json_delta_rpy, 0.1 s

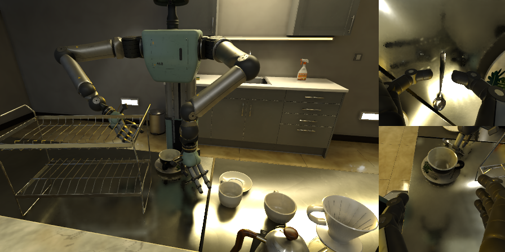R 411 -107 1032, 8 80 -60, 99 2 16, 111, tips 0 -65 145, 23 64 147, 0 64 147, -23 64 147. L 521 179 896, 2 1 -100, -66 -75 -2, 26, tips 0 23 129, 23 -102 129, 0 -21 131, -23 -101 130. Camera 1247 318 1477, -90 -17 -41, -19 98 0

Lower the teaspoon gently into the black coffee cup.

{"left": {"position": {"x": 0.0, "y": 0.3, "z": -2.4}}}
